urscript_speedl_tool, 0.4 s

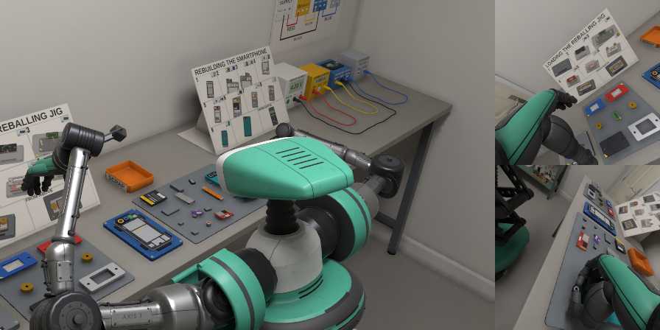R 150 1049 1606, 0 100 0, -79 0 -62, 1, tips 18 34 106, 19 56 108, 7 44 70, -10 40 62, -21 40 56. L -304 774 1101, 0 100 0, 76 0 -65, 96, tips 15 12 123, 21 -106 124, 4 -106 125, -13 -107 122, -28 -104 102. Base. Camera 1055, 6 50 86, 99 -12 0

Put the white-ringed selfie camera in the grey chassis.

speedl(in_tool([-0.022, 0.092, -0.115, -0.04, 0.05, 0.35]), a=5) # right
rq_move(255) # right
set_thumb([0.000, 0.000, 0.000]) # right
set_index([-0.002, -0.003, -0.003]) # right
set_middle([0.000, 0.000, -0.011]) # right
set_ring([0.000, 0.002, -0.008]) # right
set_little([-0.002, 0.000, -0.007]) # right
speedl(in_tool([0.000, 0.000, 0.000, 0.00, 0.00, 0.00]), a=5) # left
rq_move(0) # left
set_thumb([0.000, 0.000, 0.000]) # left
set_index([0.000, 0.000, 0.000]) # left
set_middle([0.000, 0.000, 0.000]) # left
set_ring([0.000, 0.000, 0.000]) # left
set_little([0.000, 0.000, 0.000]) # left
set_base([0.000, 0.000, 0.000])
